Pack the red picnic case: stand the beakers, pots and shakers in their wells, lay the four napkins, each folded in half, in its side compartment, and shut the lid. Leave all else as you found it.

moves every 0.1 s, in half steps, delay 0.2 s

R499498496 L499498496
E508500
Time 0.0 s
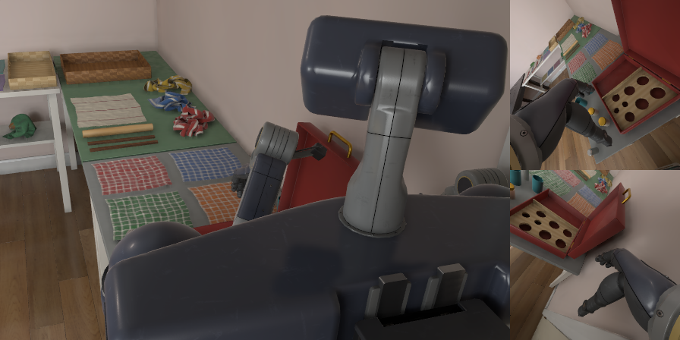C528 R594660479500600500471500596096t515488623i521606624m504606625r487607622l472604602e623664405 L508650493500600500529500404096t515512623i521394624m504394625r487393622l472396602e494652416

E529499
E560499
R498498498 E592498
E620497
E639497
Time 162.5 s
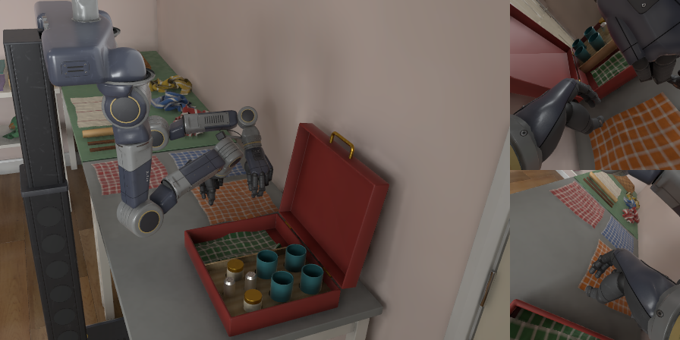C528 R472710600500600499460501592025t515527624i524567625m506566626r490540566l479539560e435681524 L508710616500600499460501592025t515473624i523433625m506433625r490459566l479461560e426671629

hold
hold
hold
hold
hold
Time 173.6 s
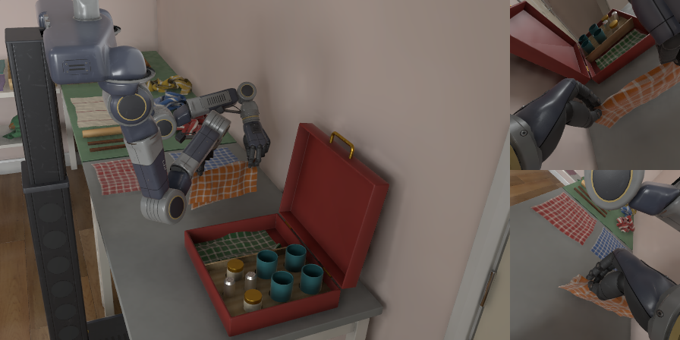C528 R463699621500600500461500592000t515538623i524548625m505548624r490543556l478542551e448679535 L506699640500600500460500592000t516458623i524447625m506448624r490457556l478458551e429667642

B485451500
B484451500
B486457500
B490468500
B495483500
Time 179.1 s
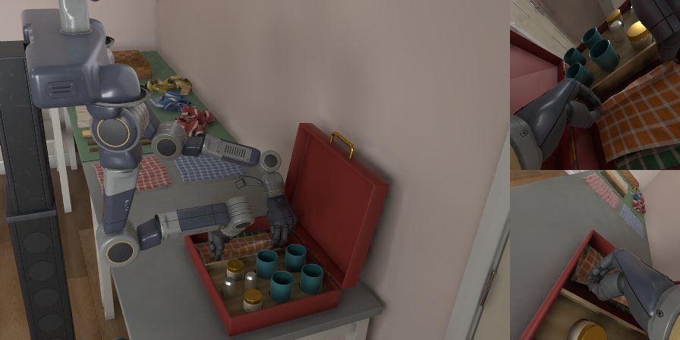C528 R483725548500600500461500592000t515538623i524548625m505548624r490543556l478542551e427681496 L526725566501600500460500592000t516458623i524447625m506448624r490457556l478458551e443661595

Rt501510496i498496498m501498498r500499502l500499501 Lt501490496i498505498m500503498r500501502l500501501
Rt501500500i499507501m501508501r500499504l501498503 Lt500502499i499496499m500495500r500501504l501501503
Rt500493501i501512500m501514501r501497507l501498507 Lt499510501i500491500m500489501r500502508l501503506
Rt500491502i500515501m500514501r500499507l501499504 Lt499512502i500491501m500489502l501502507
Ri500510500r500499505 Li501493501
Ri499504500m500503500l500500502 Li500498500r500500502l500500502
Rt500499500r500500502l500499502 Lt500501500r500500502l500500501
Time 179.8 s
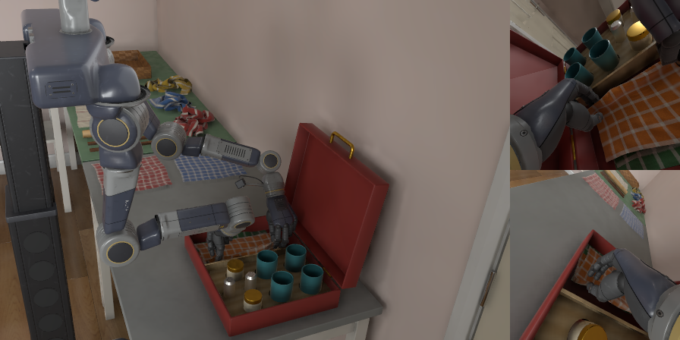C528 R483725548500600500461500592017t515531624i524563626m506563625r490540564l479540557e427681496 L526725566501600500460500592016t515469624i524437626m506437625r490460564l479461558e443661595

Rl500500502
hold
Rl501500501
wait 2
R497488501 L496486500
R497476501 L496474500
R497466501 L497466501
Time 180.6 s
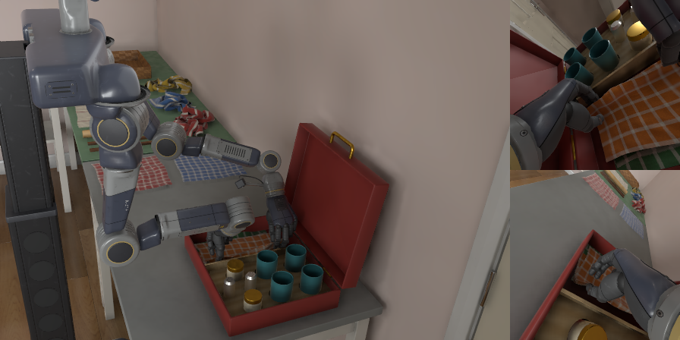C528 R483724548500600500461500592018t515530624i524563625m506564625r490540566l479539559e427681496 L525724566501600500460500592017t515469624i523437625m506437626r490460566l479461559e442661595

R498460506 L496462505
R494460519 L487460516
R488464534 L477462529
R484470548 L469470541
R483474554 L465476546
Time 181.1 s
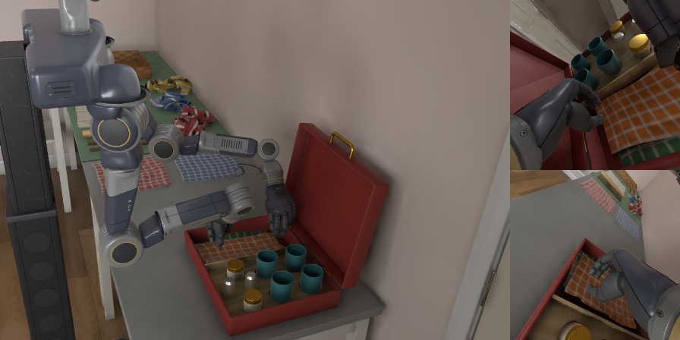C528 R482715552500600500461500592018t515530624i524563625m506564625r490540566l479539559e430681496 L523714569501600500460500592017t515469624i523437625m506437626r490460566l479461559e439664597

R485480550 L467480542
R488486538 L475486533
R491492520 L486492518
hold
hold
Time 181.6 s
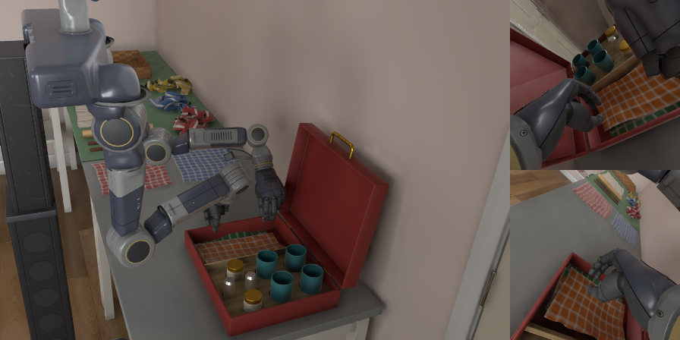C528 R479710563500600499460500592018t515530624i524563625m506564625r490540566l479539559e435681496 L516710579501600500460501592017t515469624i523437625m506437626r490460566l479461559e433668600

hold
R498500499
R498502499
R496514498
R495528496
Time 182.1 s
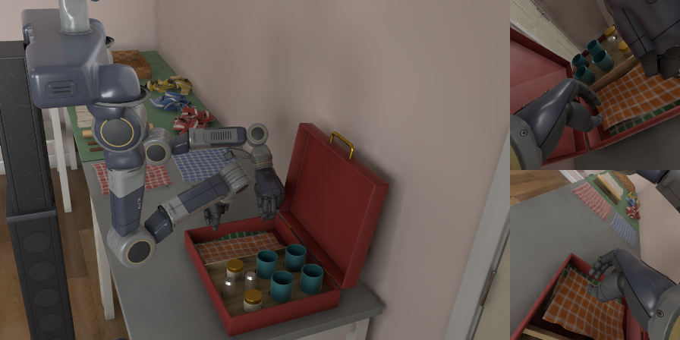C528 R479710563500600500461500592018t515530624i524563625m506564625r490540566l479539559e435681496 L516710579501600500460500592017t515469624i523437625m506437626r490460566l479461559e433668600

R494540493
R494548493
R493548495
R493544495
R495536496
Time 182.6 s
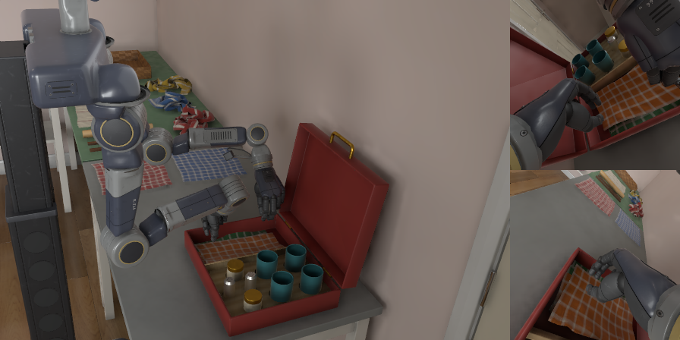C528 R478720562500600500460500592018t515530624i524563625m506564625r490540566l479539559e431681496 L516710579501600500460500592017t515469624i523437625m506437626r490460566l479461559e433668600

R497528497
R497520497
R497516497
R496512498
R496508498
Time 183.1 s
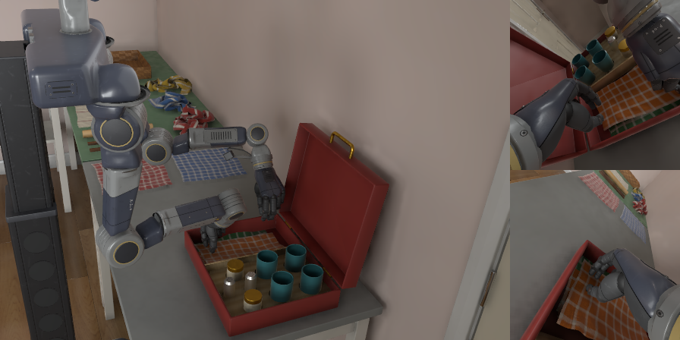C528 R477729561500600500460500592018t515530624i524563625m506564625r490540566l479539559e428681495 L516710579501600500460500592017t515469624i523437625m506437626r490460566l479461559e433668600

R498504499
hold
hold
hold
R497498497
R499498493
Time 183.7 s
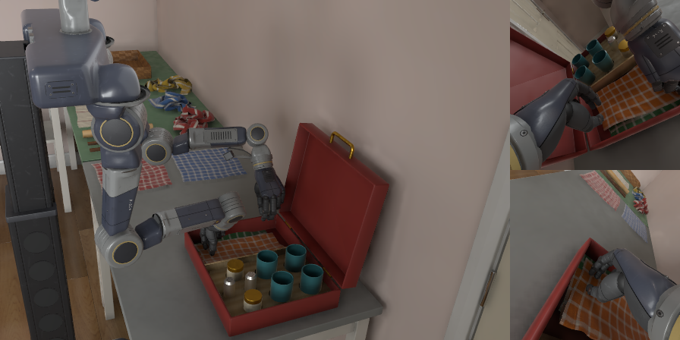C528 R477730561500600500461500592018t515530624i524563625m506564625r490540566l479539559e428681495 L516710579501600500460500592017t515469624i523437625m506437626r490460566l479461559e433668600

R499498491
R499500491
R499500491
R499498491
R499498491
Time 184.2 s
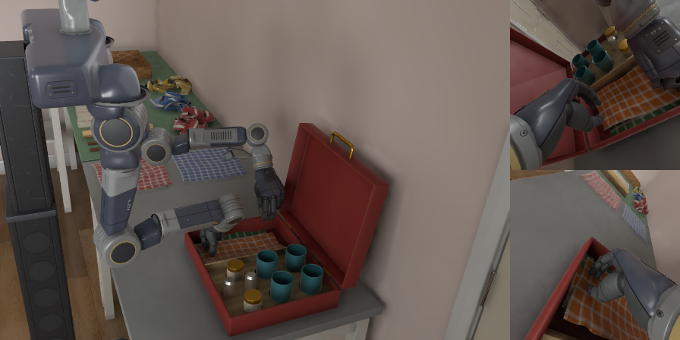C528 R477730559500600500461500592018t515530624i524563625m506564625r490540566l479539559e427681495 L516710579501600500460500592017t515469624i523437625m506437626r490460566l479461559e433668600

R499500491
R499500493
R499500493
hold
hold
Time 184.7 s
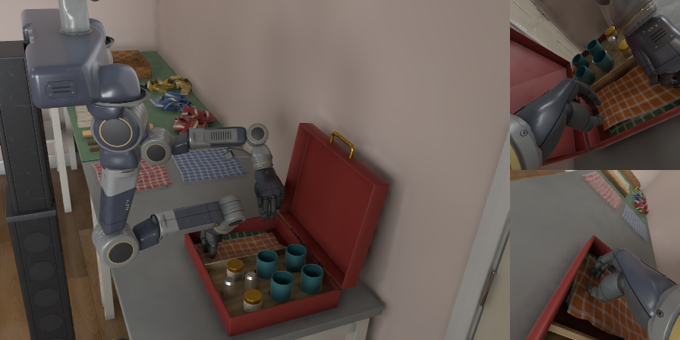C528 R478730557500600500460500592018t515530624i524563625m506564625r490540566l479539559e426680496 L516710579501600500460500592017t515469624i523437625m506437626r490460566l479461559e433668600

R498498499
hold
hold
R498502499
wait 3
R499500497
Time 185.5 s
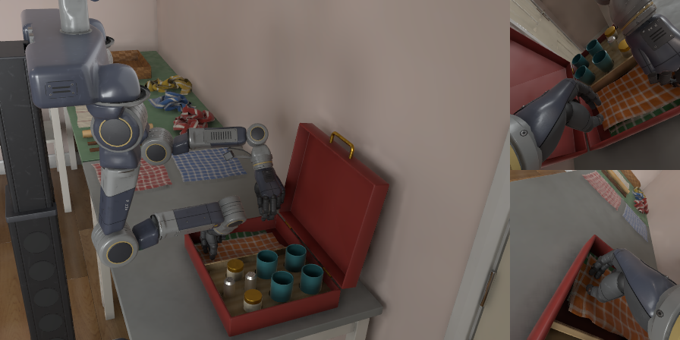C528 R478731556500600500461500592018t515530624i524563625m506564625r490540566l479539559e426680496 L516710579501600500460500592017t515469624i523437625m506437626r490460566l479461559e433668600

R501500494
R499500493
R499500493
R499500491
R499500491
R499500493
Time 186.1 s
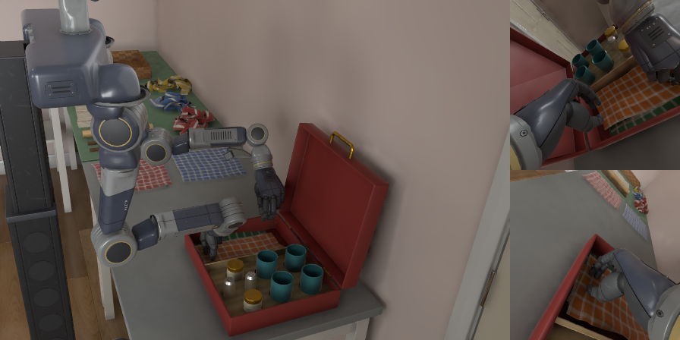C528 R478731554500600500461500592018t515530624i524563625m506564625r490540566l479539559e425680496 L516710579501600500460500592017t515469624i523437625m506437626r490460566l479461559e433668600

R501500494
R500500496i501499500
hold
hold
hold
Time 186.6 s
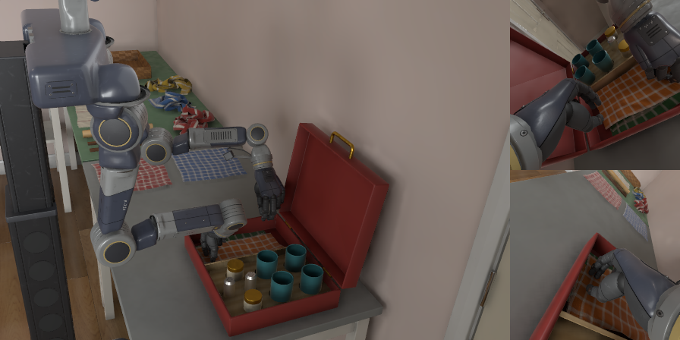C528 R478731553500600500461500592018t515530624i524563625m506564625r490540566l479539559e424680496 L516710579501600500460500592017t515469624i523437625m506437626r490460566l479461559e433668600

R498500504i499500500
R498500506
R497500507t499500500
R497500507
R497500507
R496500509t500501500
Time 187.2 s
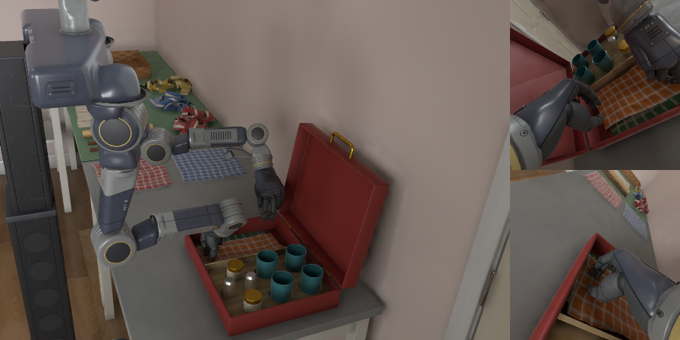C528 R478731554500600500461500592018t515530624i523562625m506564625r490540566l479539559e425680496 L516710579501600500460500592017t515469624i523437625m506437626r490460566l479461559e433668600

R496500509i500501501
R497500507
R498500504
Ri501502500
hold
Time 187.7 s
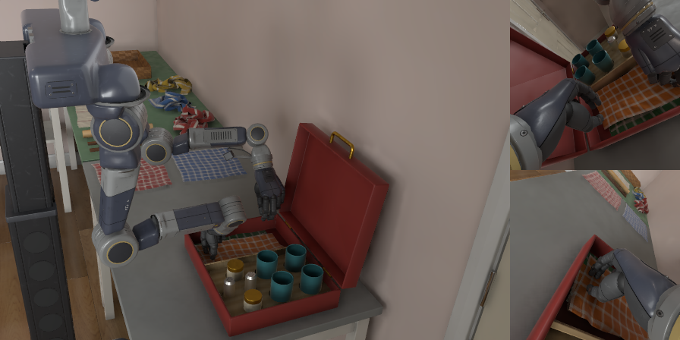C528 R478731556500600500460500592017t515531624i523562626m506564625r490540566l479539559e426680496 L516710579501600500460500592017t515469624i523437625m506437626r490460566l479461559e433668600

hold
R498498499i500502500
Rt500499500i500502500
R500498496
R501498494i499500500
R501498492i500499500
R500500489
R500500489
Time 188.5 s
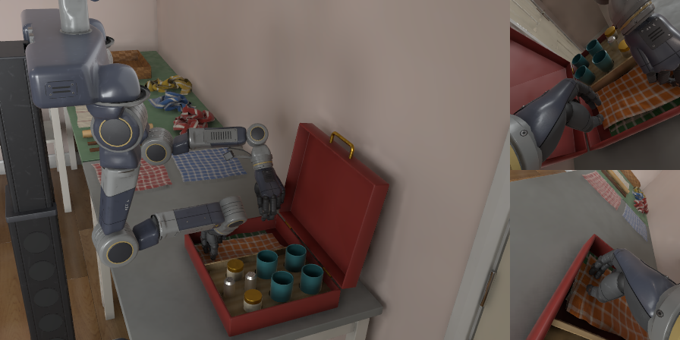C528 R478730555500600500461500592019t515530624i523564625m506564625r490540566l479539559e426680496 L516710579501600500460500592017t515469624i523437625m506437626r490460566l479461559e433668600

R500498489
R501498487
R503500488
R502500490
R500498489
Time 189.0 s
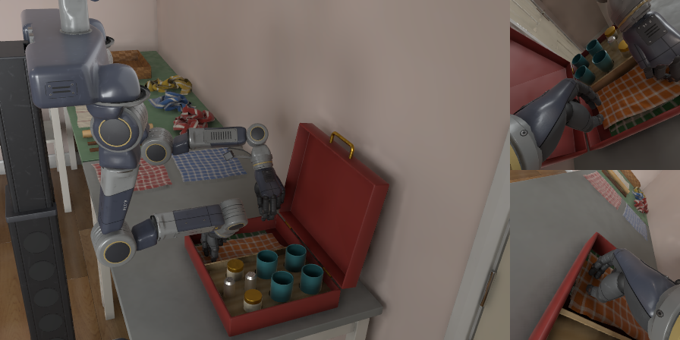C528 R479730552500600500461500592018t515530624i524563625m506564625r490540566l479539559e425680496 L516710579501600500460500592017t515469624i523437625m506437626r490460566l479461559e433668600

R500498489
R502500490
R502500490
R500498489
R499498493
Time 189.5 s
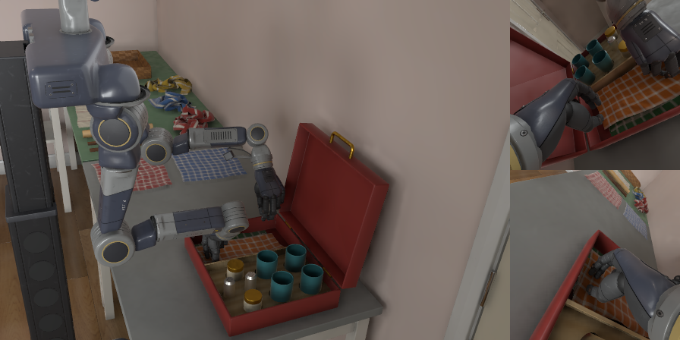C528 R480730549500600500460500592018t515530624i524563625m506564625r490540566l479539559e424680496 L516710579501600500460500592017t515469624i523437625m506437626r490460566l479461559e433668600

hold
hold
R498502499
R497502501
R498502504
R498502506
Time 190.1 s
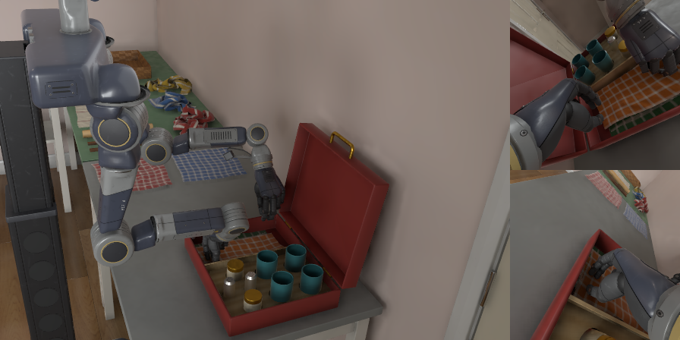C528 R480731548500600500461500592018t515530624i524563625m506564625r490540566l479539559e424680496 L516710579501600500460500592017t515469624i523437625m506437626r490460566l479461559e433668600

R498500506t500501500
R499500508
R498500510
R496500509t501501500i500502501
R497500507
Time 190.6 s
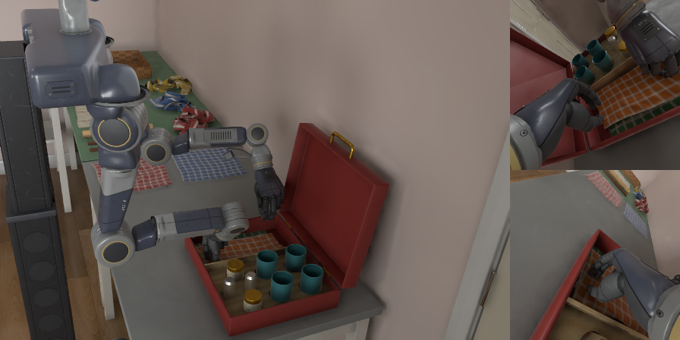C528 R480731550500600500460500592018t515530624i524562625m506563625r490540566l479539559e425680496 L516710579501600500460500592017t515469624i523437625m506437626r490460566l479461559e433668600

R497500507
hold
R499502502
hold
Ri500502500
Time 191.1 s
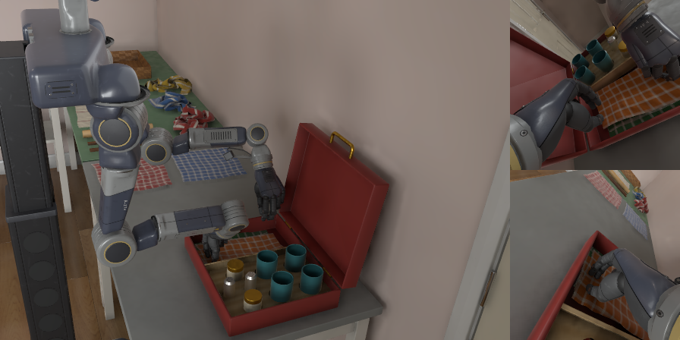C528 R480731552500600500460500592017t516531624i524562626m506563625r490540566l479539559e425680496 L516710579501600500460500592017t515469624i523437625m506437626r490460566l479461559e433668600

R498500499t499500499
R498498499
R498496499t499499500
R499496497
R499498493t500502500i500499500m500499500
R499498491t501507498i500496499m500497499r500500497l500500498
R499498491t500500501i500499500m500500501r500500499l500500501
R499498491t500498501m500501501r500500501l500500501
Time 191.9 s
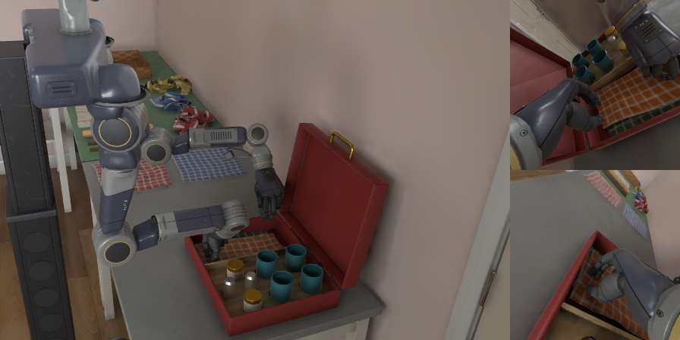C528 R480730551500600500461500592018t515530624i524564625m506563625r490540566l479539559e425680496 L516710579501600500460500592017t515469624i523437625m506437626r490460566l479461559e433668600

R499500491r500500501l500500501
R499500491
R499500491
R499498493
R499498493
